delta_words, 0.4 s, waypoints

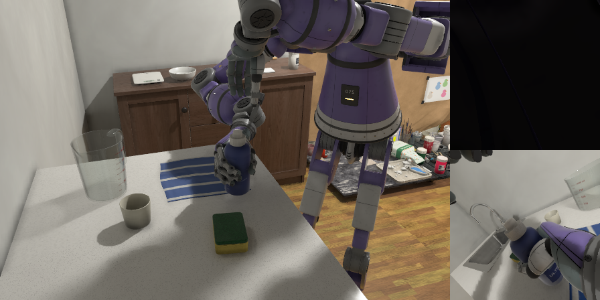R 30 429 751, 35 38 -86, -92 0 -38, 18, tips 15 28 122, 21 63 122, 4 59 124, -13 72 121. L 46 264 793, 0 100 0, 22 0 -98, 54, tips 15 -13 124, 21 -81 126, 4 -82 125, -12 -82 122. Camera 522, -1 44 90, 100 3 0

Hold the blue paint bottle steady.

R right 25 up 3 away 15 ccw 2 close 15t504533487i500484495m501488494r500495499 L right 1 down 32 tipaway 0t500500500i500500500m500500500r500500500
